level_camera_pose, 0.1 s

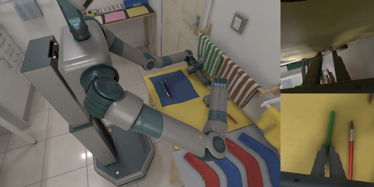R 376 866 534, 13 99 3, 97 -14 22, 10. L 402 863 771, 44 35 -83, 90 -12 43, 26. Base. Camera 1641, -7 77 63, 100 9 0
R594717383513599503597486522010 L601716443544535417590488543026 B500500500

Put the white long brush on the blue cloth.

R594717383513599503597486522008 L601716443544535417590488542022
